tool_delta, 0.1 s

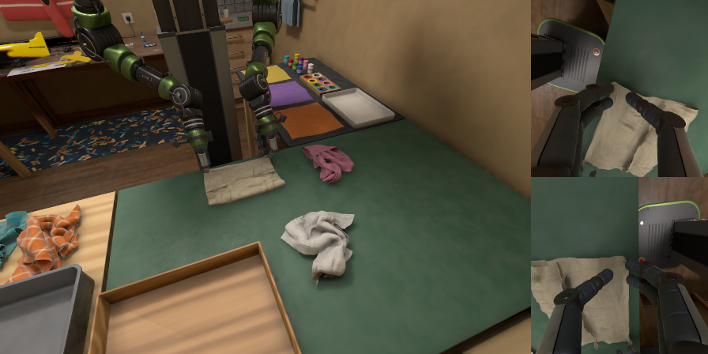R -235 560 639, 0 100 0, -32 0 95, 17, tips 0 -17 146, 12 16 147, -12 16 146. L -13 561 708, 0 100 0, 54 0 -84, 16, tips 0 17 145, 12 -16 147, -12 -16 147. Base. Camera 600, -3 70 72, 100 4 0

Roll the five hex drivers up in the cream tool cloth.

R500501504500500500501t500499500i500500500m500500500 L498499504500500500501t500500500i500500500m500500500 B500500500
